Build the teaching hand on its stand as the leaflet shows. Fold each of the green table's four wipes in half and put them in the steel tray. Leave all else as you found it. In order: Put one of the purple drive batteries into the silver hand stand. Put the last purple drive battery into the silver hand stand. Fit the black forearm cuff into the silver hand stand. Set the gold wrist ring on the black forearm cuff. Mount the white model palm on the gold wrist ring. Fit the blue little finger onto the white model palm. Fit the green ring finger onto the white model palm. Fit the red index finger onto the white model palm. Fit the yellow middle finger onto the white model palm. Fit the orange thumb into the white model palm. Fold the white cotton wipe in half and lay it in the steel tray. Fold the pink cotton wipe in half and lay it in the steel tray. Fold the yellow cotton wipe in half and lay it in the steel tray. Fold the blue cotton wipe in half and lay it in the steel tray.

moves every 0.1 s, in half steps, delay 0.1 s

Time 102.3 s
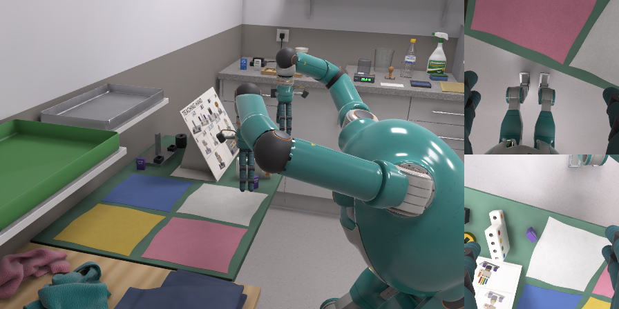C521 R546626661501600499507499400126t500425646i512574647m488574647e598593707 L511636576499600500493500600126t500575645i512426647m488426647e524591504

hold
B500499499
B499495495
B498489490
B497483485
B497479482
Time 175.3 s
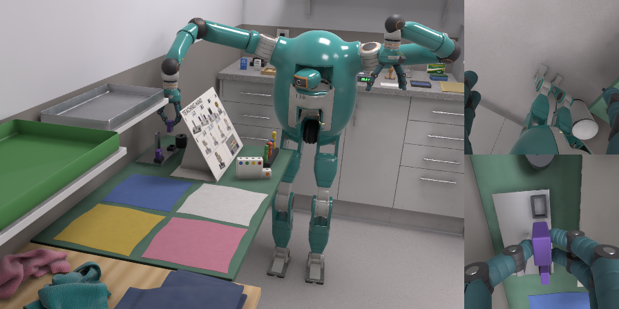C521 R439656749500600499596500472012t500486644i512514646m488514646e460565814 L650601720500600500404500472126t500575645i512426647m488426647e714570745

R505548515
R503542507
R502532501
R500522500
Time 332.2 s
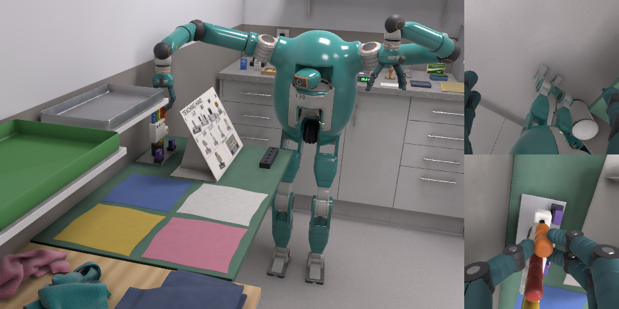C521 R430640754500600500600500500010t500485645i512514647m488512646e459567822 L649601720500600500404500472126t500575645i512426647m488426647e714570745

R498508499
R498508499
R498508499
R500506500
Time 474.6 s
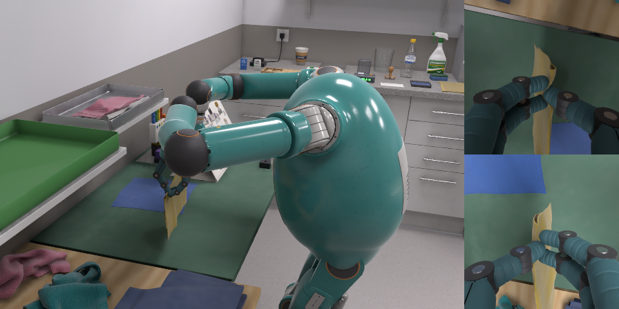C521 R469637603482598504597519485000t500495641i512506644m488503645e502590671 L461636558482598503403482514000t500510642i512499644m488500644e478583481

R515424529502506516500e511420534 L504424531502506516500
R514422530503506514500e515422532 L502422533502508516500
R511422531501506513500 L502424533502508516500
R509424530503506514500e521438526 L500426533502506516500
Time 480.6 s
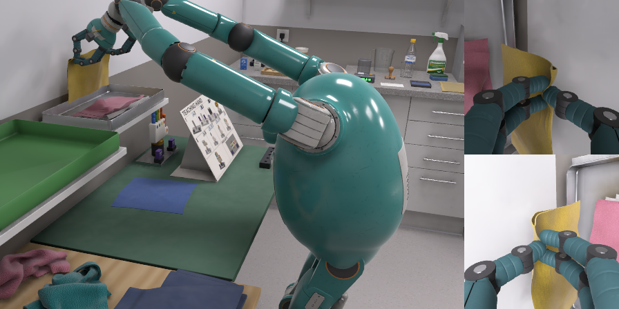C521 R399566657432570519568571480000t500496641i512506645m488503646e506553664 L386565614431570520433429519000t500510642i512499644m488500644e469553548

R487528501 L486526503
R495526504502500501500 L493526503
R499524502 L499526502
R500524500498500499500 L501524498
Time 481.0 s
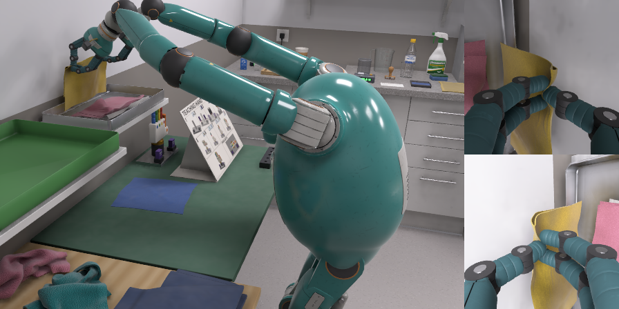C521 R397572658431570520567572480000t500496641i512506645m488503646e505556666 L385571615431570520433428519000t500510642i512499644m488500644e468556548

R501524498499500497500 L501522498499500497500
R501524498499500497500 L501524498
R502522501498500496500 L503526499499500494500
R504522501497500493500 L506524499499500494500
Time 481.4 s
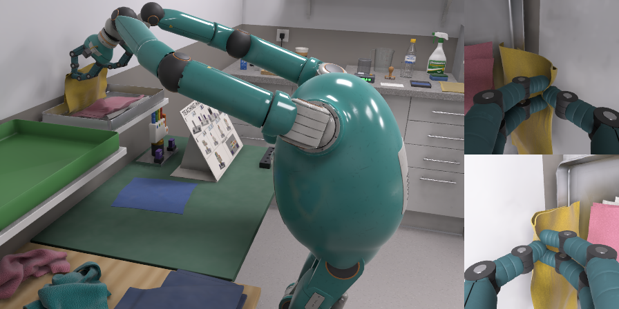C521 R397577658433571519568570480000t500496641i512506645m488503646e505558667 L385576614433571520432430520000t500510642i512499644m488500644e467559546

R507524497498500492500 L507522500497500493500
R509524497498500492500 L509524497498500492500
R511524498497500493500 L511524498498500492500
R514524497497500491500 L515522495497500491500
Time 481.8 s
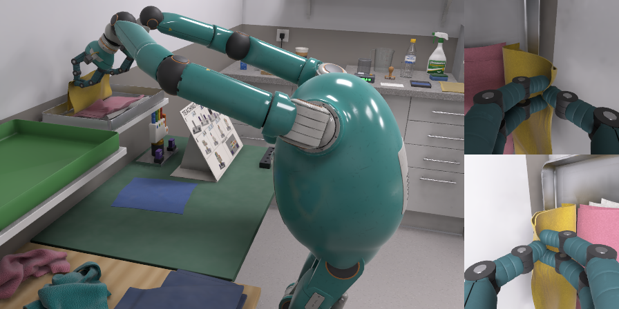C521 R399583657437575518572566479000t500496641i512506645m488503646e505560668 L387581614437575519428434521000t500510642i512499644m488500644e466560546

R518522495497500486500 L518522495496500488500
R520520494495500485500 L520520494495500485500
R522520493495500485500 L522520493497500483500
R524520492495500485500 L525520495497500483500
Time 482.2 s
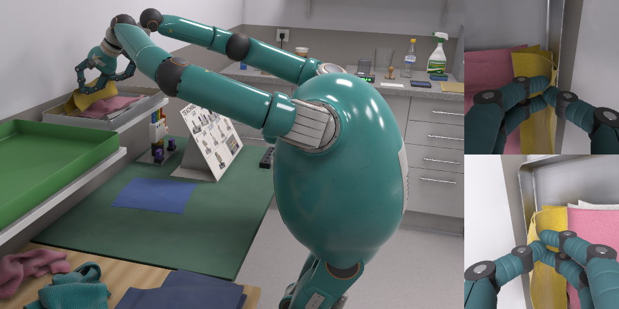C521 R404587656445582516579557477000t500496641i512506645m488503646e504561668 L391586613445582516421442523000t500510642i512499644m488500644e466561546

R526520493495500482500t500518489 L524520492494500484500
R526518493495500482500 L526518493495500482500
R524516492495500482500 L524516492495500482500
R524516492495500482500 L524514492495500482500
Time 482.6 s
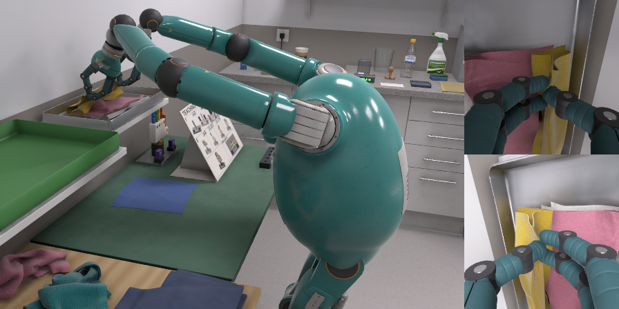C521 R410591654456589513585546475000t500496641i512506644m488503646e504561668 L397590611456589513415454525000t500510642i512499644m488500644e466561547

R523516494495500482500 L524514492495500482500
R523514494497500483500 L523512494495500485500
R522512493495500485500 L520512494495500485500
R519510493496500488500i500483491 L518510495495500485500
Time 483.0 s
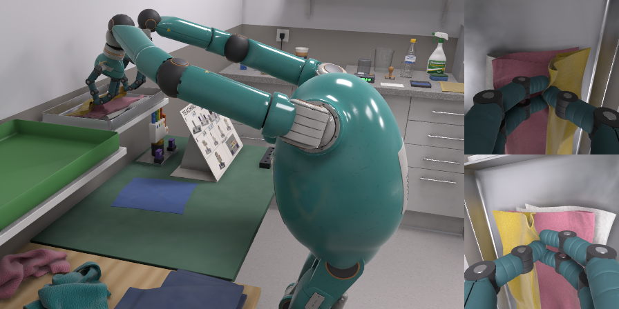C521 R415595653467594509590534474000t500496641i512506644m488503645e503561666 L402594610467594510410465526000t500510642i512499644m488500644e466562548

R515508495498500489500 L515508495498500489500
R511506498497500491500 L512506496497500493500
R507504497497500493500 L508504496497500493500
L504502501
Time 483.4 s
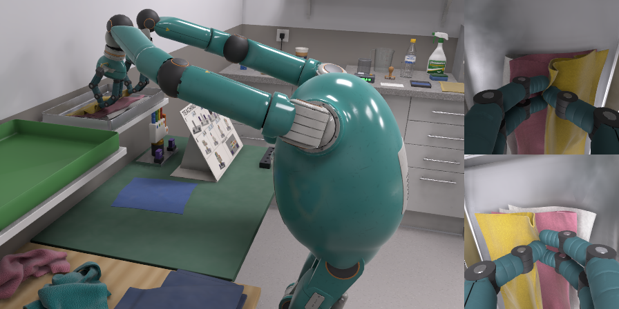C521 R418596652474596507592527473000t500496641i512506644m488503645e503562664 L405595609473596508408472527000t500510642i512499644m488500644e466562549

R502500501
L500500500
hold
hold
hold
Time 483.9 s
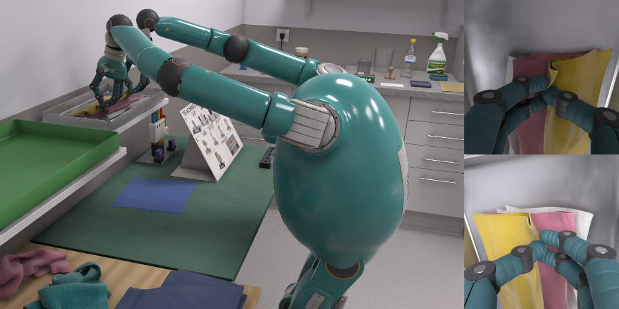C521 R418596652474596507592527473000t500496641i512506644m488503645e503561664 L405595609474596508408473527000t500510642i512499644m488500644e466562550

R500500500
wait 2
R503502499 L503502499
R506504499 L507504497
R508506498 L508506498
R509506497t500518490i500484492m500481490 L508506498t500481490i500516491m500515491
